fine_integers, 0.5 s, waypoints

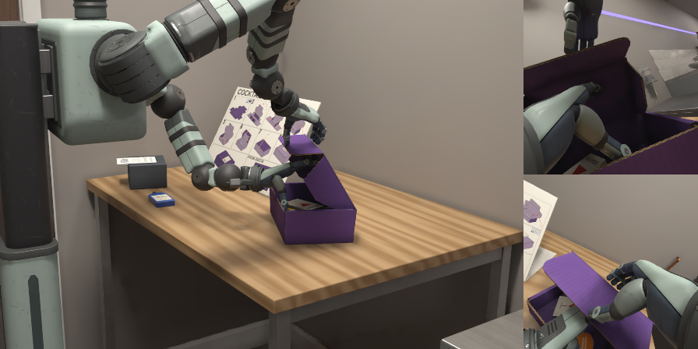R 540 1 986, 17 37 -91, 98 -15 12, 55, tips 13 3 105, 18 70 105, 4 71 105, -11 71 102. L 533 -34 867, 42 -76 -50, -66 13 -74, 81, tips 11 31 89, 18 -110 90, 4 -114 89, -10 -113 86. Base. Camera -290 -1358 1307, 45 86 -25, 88 -47 1
53957,93,98610,-21860,-19286,-5701,5499,1259,296,10455,1777,7030,10511,369,7079,10509,-1074,7103,10205,53281,-3412,86685,13514,-23420,15583,8060,1119,3088,8870,1773,-10970,9003,410,-11372,8941,-964,-11322,8611,0,0,0

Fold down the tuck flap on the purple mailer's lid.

55062,-281,96962,-22021,-19557,-6201,4514,1302,981,10491,1777,6530,10511,368,6972,10509,-1079,7172,10204,53769,-3477,86023,14121,-23046,13640,8005,1729,3960,8093,1779,-10966,9009,371,-11101,9037,-1522,-11820,8218,2,-5,2
